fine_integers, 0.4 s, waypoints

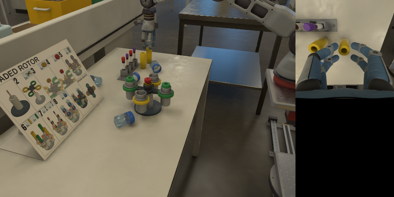R 1034 -152 109, 0 0 -100, -1 -100 0, 31, tips 18 -23 147, 18 24 147, -18 24 147, -18 -24 147. Base. Camera 615 1180 601, 26 -81 -52, -95 -30 0
103371,-15221,10868,31377,-147,74,3086,1825,-2306,14695,1842,2380,14673,-1842,2387,14661,-1842,-2391,14659,0,0,0

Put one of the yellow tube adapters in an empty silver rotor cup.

103300,-15099,9552,31375,-141,83,1333,1825,-1255,14695,1842,1547,14676,-1842,1552,14663,-1842,-1555,14661,4,23,1
